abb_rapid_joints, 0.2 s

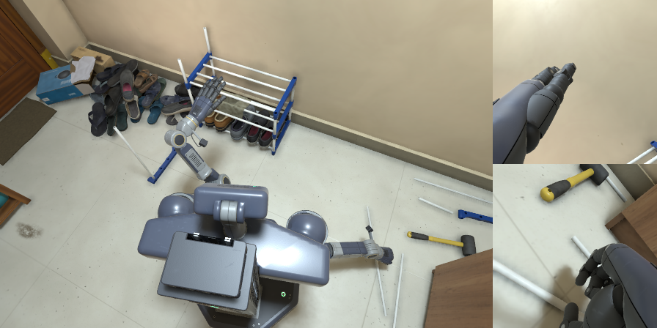R joints 76 13 -1 58 -7 -34 13, 198 -647 57, 1 0 -100, 13 -99 0, 13, tips 17 27 107, 17 67 108, 6 43 75, -10 40 66, -21 39 59. L joints -11 51 34 114 38 -86 -33, 556 170 682, 74 -40 -54, -47 26 -84, 29, tips 56 -104 74, 27 -143 97, 4 -153 102, -18 -145 97, -40 -123 85. Torso joints 19. Base. Camera -182 -112 1586, 46 12 -88, 16 -98 -5
T_ROB_R: MoveAbsJ [75.8,12.7,-1.1,58.5,-7.5,-34.5,12.9], vmax, fine, tool0;
T_ROB_R: g_MoveTo 13.0;
T_ROB_R: Set_thumb [17.1,27.2,106.7];
T_ROB_R: Set_index [17.2,66.9,107.9];
T_ROB_R: Set_middle [6.5,43.4,74.6];
T_ROB_R: Set_ring [-9.7,40.5,65.7];
T_ROB_R: Set_little [-21.5,39.1,59.4];
T_ROB_L: MoveAbsJ [-11.4,51.4,34.4,113.6,38.2,-86.2,-33.0], vmax, fine, tool0;
T_ROB_L: g_MoveTo 29.0;
T_ROB_L: Set_thumb [55.6,-104.1,74.2];
T_ROB_L: Set_index [26.9,-143.2,96.5];
T_ROB_L: Set_middle [4.3,-153.0,102.2];
T_ROB_L: Set_ring [-17.8,-144.9,97.3];
T_ROB_L: Set_little [-40.0,-122.9,85.4];
Set_torso [19.3];
Set_base [0.0,0.0,0.0];

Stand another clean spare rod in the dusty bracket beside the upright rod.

T_ROB_R: MoveAbsJ [75.7,12.8,-1.1,58.2,-7.7,-34.3,13.1], vmax, fine, tool0;
T_ROB_R: g_MoveTo 12.8;
T_ROB_R: Set_thumb [17.2,26.8,106.9];
T_ROB_R: Set_index [17.0,67.0,107.9];
T_ROB_R: Set_middle [6.8,43.5,73.8];
T_ROB_R: Set_ring [-9.8,40.8,65.0];
T_ROB_R: Set_little [-20.9,39.2,58.8];
T_ROB_L: g_MoveTo 28.8;
T_ROB_L: Set_thumb [55.5,-104.4,74.3];
T_ROB_L: Set_index [26.8,-142.9,96.5];
T_ROB_L: Set_ring [-17.9,-144.5,97.8];
Set_base [0.0,0.2,0.0];
